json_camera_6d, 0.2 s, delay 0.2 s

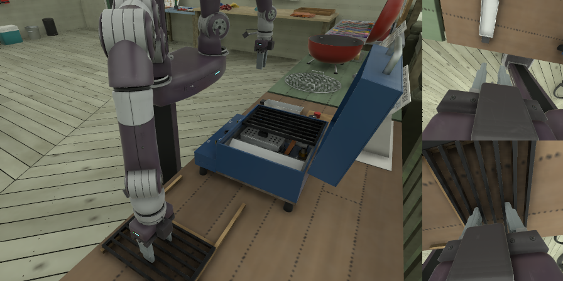R -133 264 628, 0 82 57, -53 48 -70, 53. L 239 -359 1197, 0 83 56, -53 48 -70, 28. Base. Camera 594, 0 -83 -56
{"right": {"position": [-0.133, 0.264, 0.628], "rotation": [0.846, 0.305, -0.438, -0.534, 0.481, -0.696], "gripper": 0.053}, "left": {"position": [0.239, -0.359, 1.197], "rotation": [0.850, 0.296, -0.435, -0.526, 0.475, -0.705], "gripper": 0.028}, "base": [0.000, 0.000, 0.000]}

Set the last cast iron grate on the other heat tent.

{"right": {"position": [-0.134, 0.256, 0.622], "rotation": [0.845, 0.304, -0.440, -0.535, 0.481, -0.695], "gripper": 0.043}, "left": {"position": [0.239, -0.359, 1.197], "rotation": [0.850, 0.296, -0.435, -0.526, 0.475, -0.705], "gripper": 0.028}, "base": [0.000, 0.000, 0.000]}
